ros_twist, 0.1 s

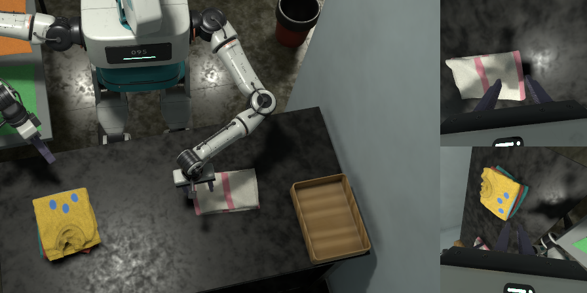R 381 -315 170, 37 35 -86, -76 -42 -50, 20. L 494 165 39, -1 16 -99, 4 -99 -16, 69. Base. Camera 1182 7 1882, -41 12 -90, 13 99 7

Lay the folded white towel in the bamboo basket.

right_twist: {linear: {x: 0.000, y: 0.000, z: 0.000}, angular: {x: 0.00, y: 0.00, z: 0.00}}
right_gripper: {position: 0.020}
left_twist: {linear: {x: -0.005, y: -0.003, z: -0.055}, angular: {x: 0.00, y: 0.00, z: 0.00}}
left_gripper: {position: 0.069}
cmd_vel: {linear: {x: 0.000, y: 0.000}, angular: {z: 0.00}}
